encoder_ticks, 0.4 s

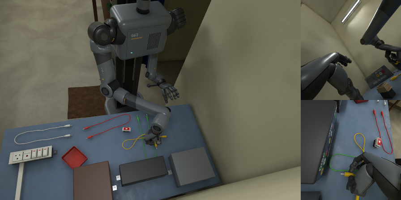R joints 23 6 -32 85 15 -101 168, 558 -69 45, 40 42 -82, -51 -64 -57, 0, tips 17 34 107, 25 55 109, 6 45 63, -14 43 56. L joints -48 12 -37 109 19 51 -32, 336 133 98, 94 0 -35, -35 0 -94, 96, tips 17 13 122, 29 -106 123, 6 -107 125, -18 -107 121. Torso joints 723. Base. Camera 791 -381 1049, -44 34 -83, 41 90 15
2311,2120,1682,3015,2219,897,3961,0,17,34,107,25,55,109,6,45,63,-14,43,56,1497,2184,1631,3292,2267,2631,1682,96,17,13,122,29,-106,123,6,-107,125,-18,-107,121,723,0,0,2048

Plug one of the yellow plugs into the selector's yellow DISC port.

2366,2130,1693,2939,2249,937,3936,1,19,42,104,25,47,104,6,45,64,-13,43,56,1498,2184,1631,3290,2267,2633,1682,96,17,13,122,29,-106,124,6,-107,125,-18,-107,121,724,0,0,2048
